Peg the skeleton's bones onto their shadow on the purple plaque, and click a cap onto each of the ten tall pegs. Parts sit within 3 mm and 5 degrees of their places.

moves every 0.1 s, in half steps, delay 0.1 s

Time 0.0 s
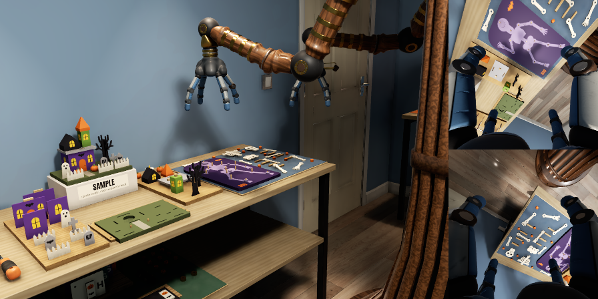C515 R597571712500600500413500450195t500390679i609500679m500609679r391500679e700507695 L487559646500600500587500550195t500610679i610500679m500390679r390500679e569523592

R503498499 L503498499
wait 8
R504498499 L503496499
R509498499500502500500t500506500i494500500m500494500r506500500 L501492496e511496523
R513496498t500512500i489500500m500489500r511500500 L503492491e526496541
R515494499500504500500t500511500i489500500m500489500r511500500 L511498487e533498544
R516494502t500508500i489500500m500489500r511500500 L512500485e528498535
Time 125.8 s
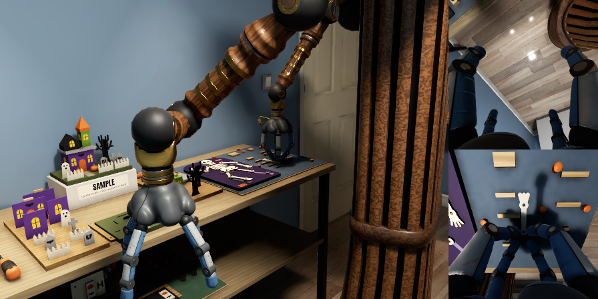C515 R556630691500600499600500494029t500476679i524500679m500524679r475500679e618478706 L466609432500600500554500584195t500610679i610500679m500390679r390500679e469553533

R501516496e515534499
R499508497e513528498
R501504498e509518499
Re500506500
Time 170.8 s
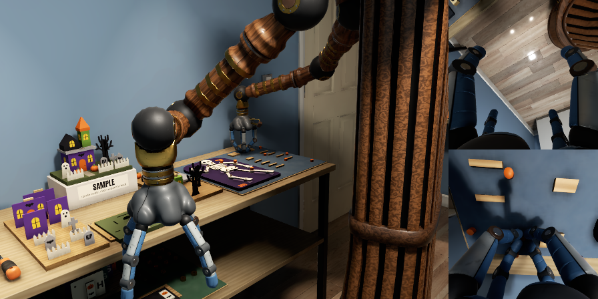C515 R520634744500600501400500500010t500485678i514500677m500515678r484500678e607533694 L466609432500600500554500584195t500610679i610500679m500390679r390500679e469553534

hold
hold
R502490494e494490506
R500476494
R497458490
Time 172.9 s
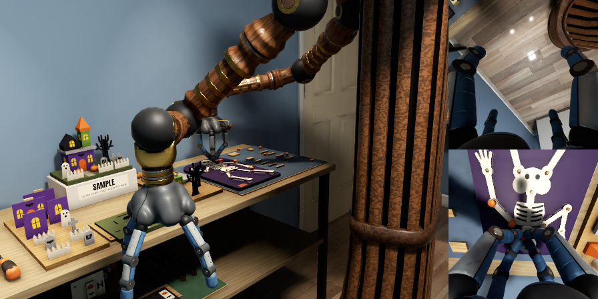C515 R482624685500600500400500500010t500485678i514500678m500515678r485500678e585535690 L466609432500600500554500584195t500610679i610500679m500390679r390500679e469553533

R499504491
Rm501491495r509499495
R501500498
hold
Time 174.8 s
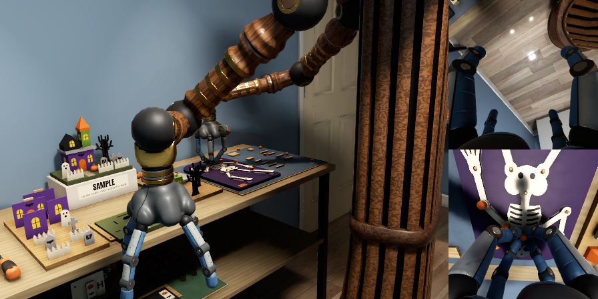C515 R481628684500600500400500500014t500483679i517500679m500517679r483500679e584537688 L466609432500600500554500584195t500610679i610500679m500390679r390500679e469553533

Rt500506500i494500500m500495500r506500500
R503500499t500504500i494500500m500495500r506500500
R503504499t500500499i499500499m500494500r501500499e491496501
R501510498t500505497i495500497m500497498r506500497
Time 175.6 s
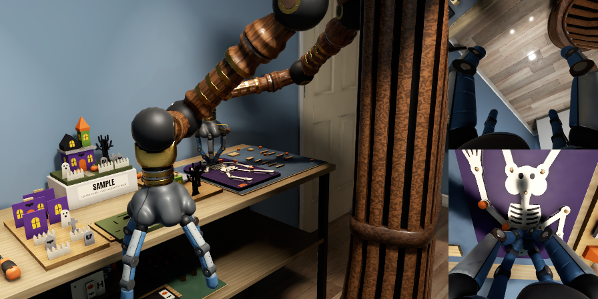C515 R481628684500600500400500500005t500487679i513500679m501512679r487500679e583537689 L466609431500600500554500584195t500610679i610500679m500390679r390500679e469553534

R501526498
hold
hold
R501512498t500506497i493500496m500494497r507500496
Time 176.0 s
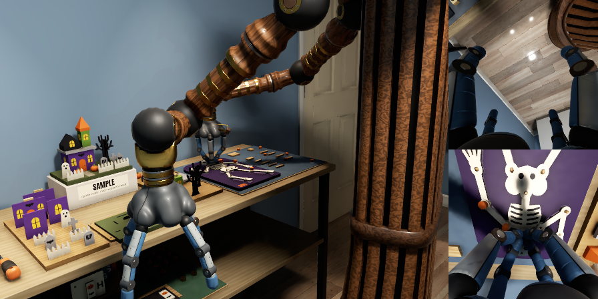C515 R481628684500600500400500500005t500487680i513500679m501512678r487500680e583537688 L466609431500600500554500584195t500610679i610500679m500390679r390500679e469553534

R501498498t500502499i498500499m500498499r503500499
R503486499t500499500i501500500m500501500r499500500
R504472506t500499500i501500500m500502500r499500500
R517470531500504500500t500497500i503500500m500503500r497500500e512482513
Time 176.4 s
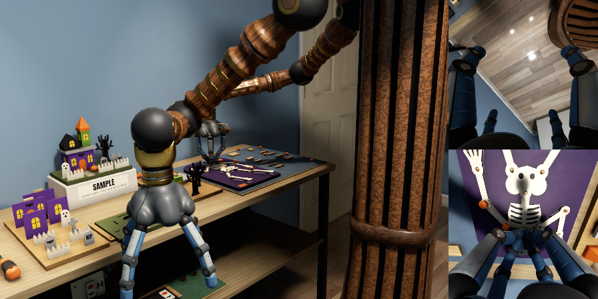C515 R481626684500600500400500500006t500487680i513499679m500513678r487500680e584536689 L465609432500600500554500584195t500610679i610500679m500390679r390500679e469553534

R531476562500508500500t500492499i507500499m500508500r492500499e524478517
R542484591500510500500i508500499r492500499e531482515
R547492608500510500500m500506501e531486513
R548498610500510500500e528488512
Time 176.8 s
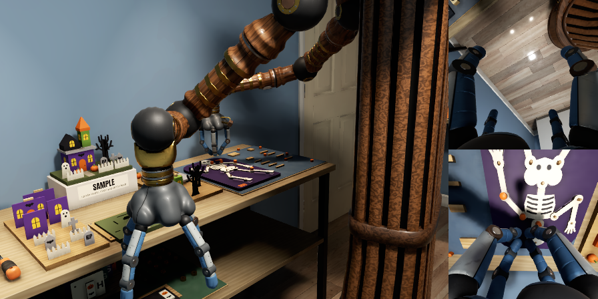C515 R488621700500600500400500506021t500479679i520499678m500519678r480500678e591532693 L466609431500600500554500584195t500610679i610500679m500390679r390500679e469553533

R545498612500510500500e522488510
R545498612500512500500e516486508
R548498610500512500500e510486508
R549500608502512501500e502486507
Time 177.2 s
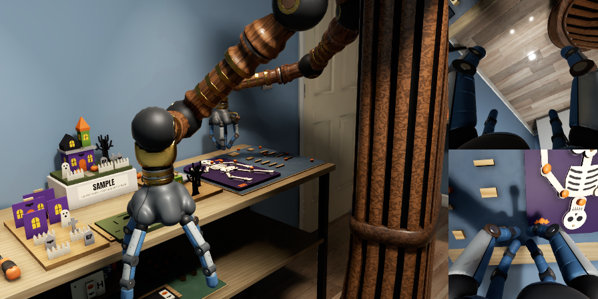C515 R498622725500600499401500514023t500478679i522499678m500521679r478500679e596529695 L466609432500600500554500584195t500610679i610500679m500390679r390500679e469553533

R546504605502510501500e492488504
R541506595502510501500e484490503
R535506580502508501500e478492501
R528506565503506499500e473494497
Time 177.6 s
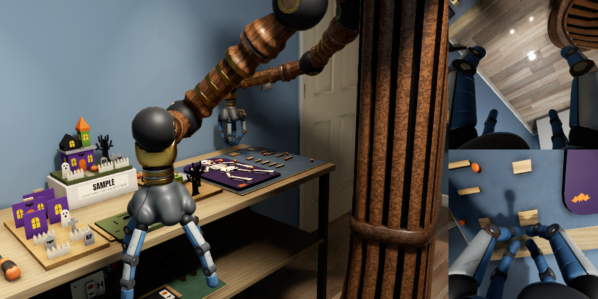C515 R508623749500600499402500522023t500478679i522499678m500521679r478500679e595526696 L466609432500600500554500584195t500610679i610500679m500390679r390500679e469553533

R523506548503506499500e473496497
R516508533e475496498
R510506520502502501500
R507506511
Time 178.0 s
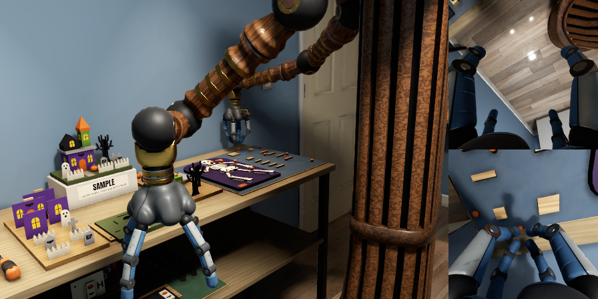C515 R512625757500600499403500525023t500478679i522499678m500521679r478500679e592526696 L466609432500600500554500584195t500610679i610500679m500390679r390500679e469553533

R504504506
hold
hold
hold
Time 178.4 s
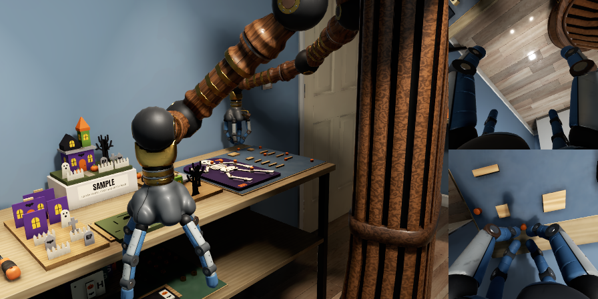C515 R513626759500600499403500525023t500478679i522499678m500521679r478500679e591526696 L466609432500600500554500584195t500610679i610500679m500390679r390500679e469553533

R501498496
hold
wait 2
R505506491
R507516486502502501500
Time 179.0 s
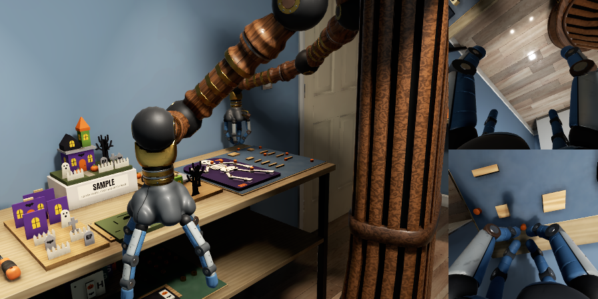C515 R513628758500600500403500525023t500478679i522499678m500521679r478500679e591526696 L466609432500600500554500584195t500610679i610500679m500390679r390500679e469553533

R507524487
R505526491
R502524494
R499518496
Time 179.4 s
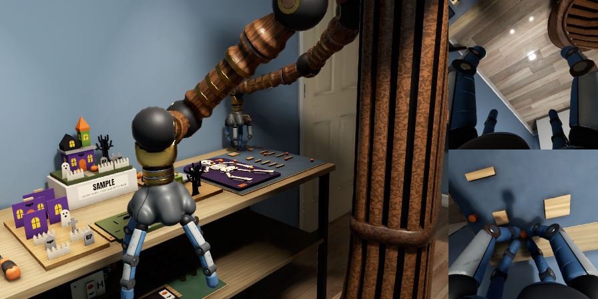C515 R514633757500600500403500526023t500478679i522499678m500521679r478500679e592530694 L466609432500600500554500584195t500610679i610500679m500390679r390500679e469553533

R501510498
R501506498
hold
hold
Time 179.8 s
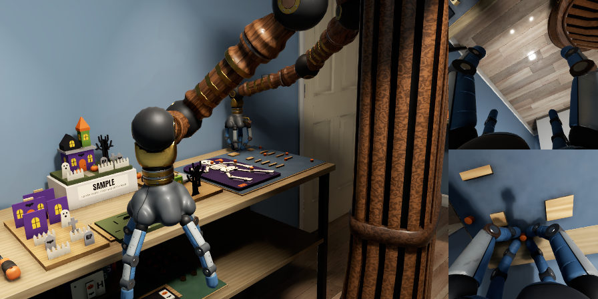C515 R514634757500600500403500526023t500479678i522499678m500521679r478500678e590530694 L466609432500600500554500584195t500610679i610500679m500390679r390500679e469553533

hold
Rt500502501i498501501m500497500r502500501
Rt500504501i496501501m500495500r504500501
Rt500505500r505500500
Rt500506499i494500499m500495499r506500499
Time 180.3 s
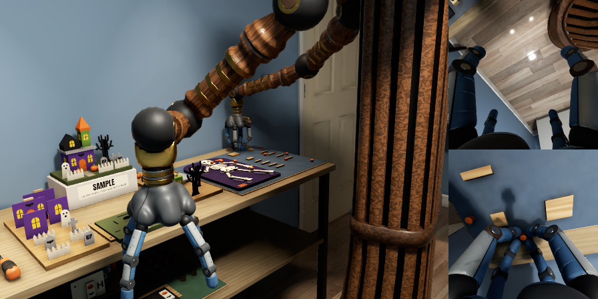C515 R514634757500600500403500526016t500482679i520500680m500517679r480500680e590530694 L466609432500600500554500584195t500610679i610500679m500390679r390500679e469553534

Rt500502499i497500499m500498499r503500499
R503504497t500504498i493501497m500494497r506500497
Rt500506497i490501495m500490495r509500495
Rt500508496i489501494m499488494r510500494
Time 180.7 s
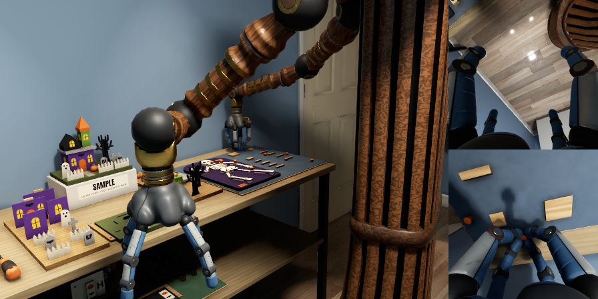C515 R513634757500600500403500526011t500485678i516500678m501515678r485500678e591530694 L466609432500600500554500584195t500610679i610500679m500390679r390500679e469553534

Rt500507496i491500495r509500495
hold
Ri492500496m500489494r508500496
R503502499
hold
R503500499
R503488499
